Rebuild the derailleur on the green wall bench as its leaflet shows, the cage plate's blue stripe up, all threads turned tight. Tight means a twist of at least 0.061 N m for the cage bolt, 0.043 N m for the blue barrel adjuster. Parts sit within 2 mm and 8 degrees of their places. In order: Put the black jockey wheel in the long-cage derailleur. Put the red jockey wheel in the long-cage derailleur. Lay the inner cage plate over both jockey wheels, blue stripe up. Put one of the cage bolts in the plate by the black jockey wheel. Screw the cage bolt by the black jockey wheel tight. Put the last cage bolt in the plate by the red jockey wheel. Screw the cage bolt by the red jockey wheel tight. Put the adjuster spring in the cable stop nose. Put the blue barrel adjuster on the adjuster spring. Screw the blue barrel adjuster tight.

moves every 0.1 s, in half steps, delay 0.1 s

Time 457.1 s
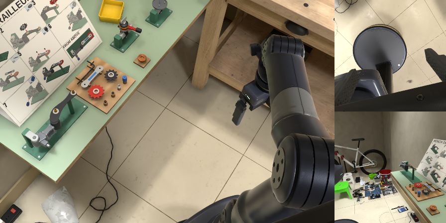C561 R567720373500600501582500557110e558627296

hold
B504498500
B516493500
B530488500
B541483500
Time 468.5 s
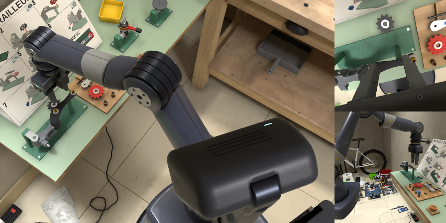C561 R434759402499600499554501584040e504673362

R465516527498500495500
R456542536495500493500
R459564535493500492500
R471578525493502492500
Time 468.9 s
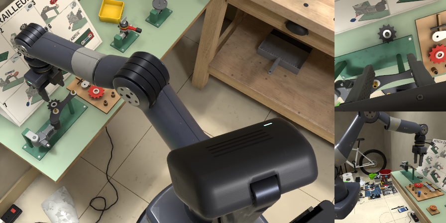C561 R428764407503600498554500584058e496681367

R485572510497502494500
R495556504497500496500
R500536500
R503516499500500500500
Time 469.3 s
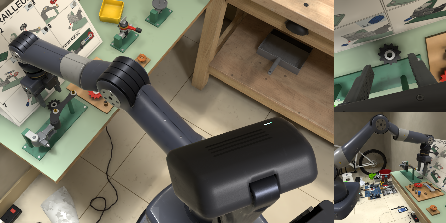C561 R423780410509599493555501584058e487694373

hold
hold
hold
hold
R504516497
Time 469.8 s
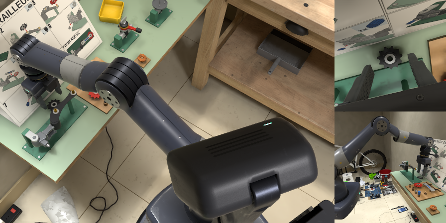C561 R423782410509599493555501584058e486695373

R506534497
R506534497
R505524498
R504512497
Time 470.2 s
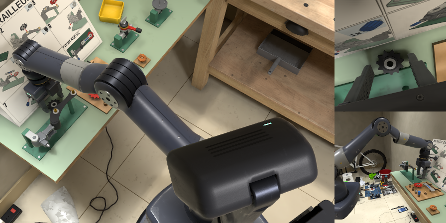C561 R424788410509599493555501584058e486697374

hold
R503498499
R502498501500498500481
hold
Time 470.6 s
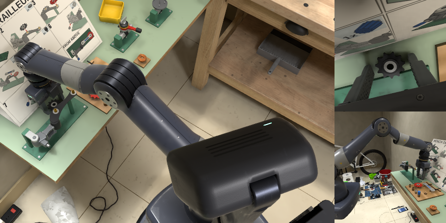C561 R424789410509599493555501584058e485697374

R503498499
hold
hold
hold
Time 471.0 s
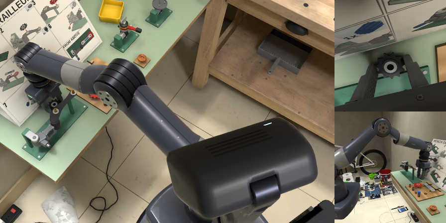C561 R424789410509599493554501584044e485697374

R503498499500500500492
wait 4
R503474499501500503500
R503448499
R504428497503500504500
R503418495505500507500
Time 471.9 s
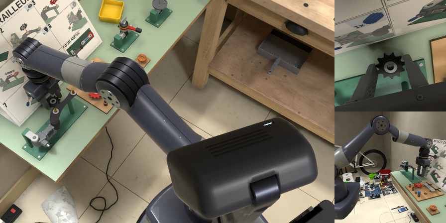C561 R424782410508600494554501584044e487694373

R504412488505500507500
R508414480505502507500
R515420467505502507500
R522434453503500506500
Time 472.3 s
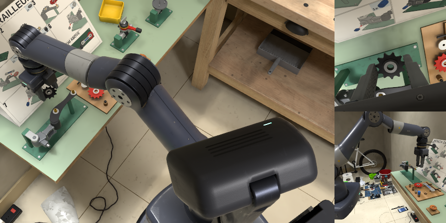C561 R425762405501600499555500584044e496681366

R529464441
R531492437
R522510453500500500500
R514518473
